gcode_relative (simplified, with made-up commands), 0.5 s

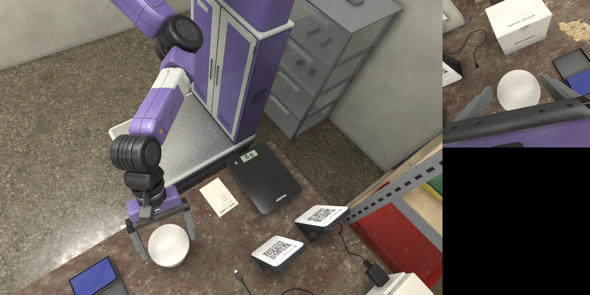R 421 676 121, 9 51 -85, 98 -19 -1, 110. Camera 446 834 823, -35 -38 -85, -82 57 8

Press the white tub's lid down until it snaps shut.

G91 G1 X0.1 Y0.3 Z1.4 A0.0 B0.0 C0.0 S72.0
